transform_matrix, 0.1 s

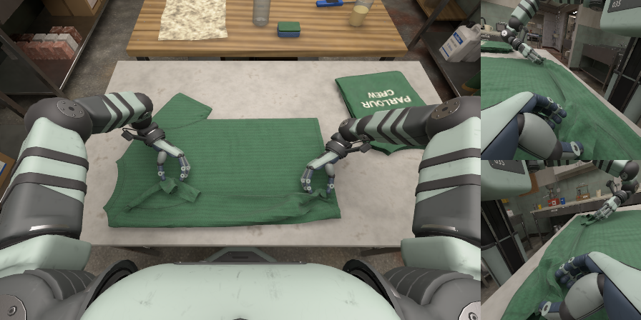R 340 -232 34, -87 0 -49, 2 100 -3, 40, tips 13 13 104, 18 65 105, 3 66 105, -10 66 102. L 379 202 39, -84 0 -54, -2 100 3, 40, tips 13 -13 105, 17 -66 105, 3 -66 105, -11 -65 102. Base. Head 0 62. Camera 120 0 641, 47 0 -88, 0 -100 0
right matrix: -0.493 0.017 -0.870 0.340 0.036 0.999 0.000 -0.232 0.869 -0.031 -0.494 0.034; gripper: 0.040; thumb: 0.013 0.013 0.104; index: 0.018 0.065 0.105; middle: 0.003 0.066 0.105; ring: -0.010 0.066 0.102
left matrix: -0.542 -0.018 -0.840 0.379 -0.036 0.999 0.002 0.202 0.840 0.031 -0.542 0.039; gripper: 0.040; thumb: 0.013 -0.013 0.105; index: 0.017 -0.066 0.105; middle: 0.003 -0.066 0.105; ring: -0.011 -0.065 0.102
base: 0.000 0.000 0.000
head: -0.002 1.082

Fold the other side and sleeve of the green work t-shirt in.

right matrix: -0.493 0.017 -0.870 0.341 0.036 0.999 0.000 -0.232 0.869 -0.031 -0.494 0.033; ring: -0.011 0.066 0.103
left matrix: -0.542 -0.018 -0.840 0.379 -0.036 0.999 0.002 0.202 0.839 0.031 -0.543 0.039; thumb: 0.012 -0.012 0.105; ring: -0.010 -0.065 0.102
head: -0.002 1.080
